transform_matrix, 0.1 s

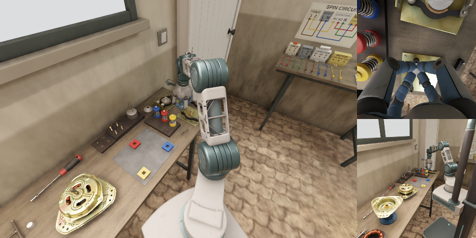R 591 -233 920, 1 0 -100, -21 -98 0, 11, tips 0 -15 156, 15 0 157, 0 15 157, -16 0 157. Base. Camera 10 124 1532, 60 -34 -73, -49 -87 0
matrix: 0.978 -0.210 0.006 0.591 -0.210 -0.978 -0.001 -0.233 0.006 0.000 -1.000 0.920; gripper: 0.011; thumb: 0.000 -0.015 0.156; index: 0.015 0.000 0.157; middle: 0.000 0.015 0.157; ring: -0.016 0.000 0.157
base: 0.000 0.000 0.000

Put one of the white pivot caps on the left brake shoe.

matrix: 0.978 -0.210 0.006 0.590 -0.210 -0.978 -0.001 -0.233 0.006 0.000 -1.000 0.911; gripper: 0.000; thumb: 0.000 0.003 0.146; index: -0.015 0.001 0.136; middle: 0.000 -0.016 0.136; ring: 0.014 0.001 0.136
